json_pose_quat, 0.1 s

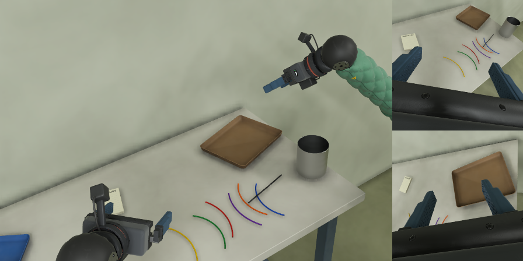R 551 -523 262, 79 -6 -61, -28 -92 -27, 75. L 661 66 287, 19 -88 -44, -98 -18 -5, 110. Camera 271 528 884, 38 -72 -58, -91 -41 -9
{"right": {"position": [0.551, -0.523, 0.262], "rotation": [0.060, -0.878, 0.191, -0.435], "gripper": 0.075}, "left": {"position": [0.661, 0.066, 0.287], "rotation": [0.321, 0.644, -0.553, 0.421], "gripper": 0.110}}

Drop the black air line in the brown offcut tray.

{"right": {"position": [0.549, -0.509, 0.241], "rotation": [0.041, -0.873, 0.267, -0.407], "gripper": 0.070}, "left": {"rotation": [0.321, 0.643, -0.553, 0.422]}}
